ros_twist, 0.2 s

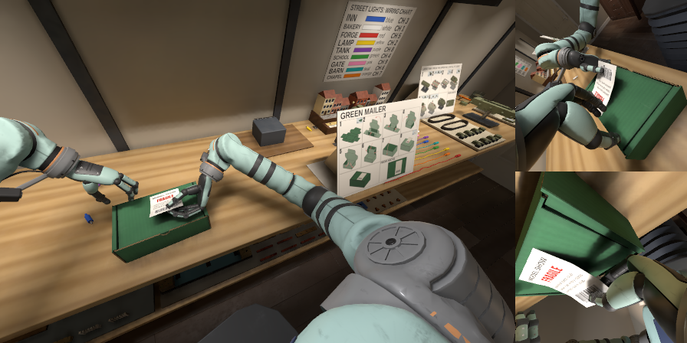R 448 -50 959, 10 99 -4, -67 4 -74, 0, tips 13 32 104, 16 41 104, 3 43 105. L 533 49 972, 0 0 -100, 31 95 0, 38, tips 13 -14 105, 17 -64 106, 3 -65 105. Base. Head -35 39. Camera 133 -50 1364, 54 -45 -71, -57 -81 8

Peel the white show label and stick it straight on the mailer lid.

right_twist: {linear: {x: -0.003, y: -0.003, z: -0.019}, angular: {x: 0.07, y: 0.57, z: -0.01}}
right_gripper: {position: 0.000}
right_thumb: {thumb_x: 0.000, thumb_y: 0.000, thumb_z: 0.000}
right_index: {index_x: 0.000, index_y: 0.000, index_z: 0.000}
right_middle: {middle_x: 0.000, middle_y: 0.000, middle_z: 0.000}
left_twist: {linear: {x: -0.013, y: -0.067, z: -0.025}, angular: {x: 0.00, y: 0.00, z: 0.00}}
left_gripper: {position: 0.038}
left_thumb: {thumb_x: 0.000, thumb_y: 0.000, thumb_z: 0.000}
left_index: {index_x: 0.000, index_y: 0.000, index_z: 0.000}
left_middle: {middle_x: 0.000, middle_y: 0.000, middle_z: 0.000}
cmd_vel: {linear: {x: 0.000, y: 0.000}, angular: {z: 0.00}}
head: {pan: 0.00, tilt: 0.00}
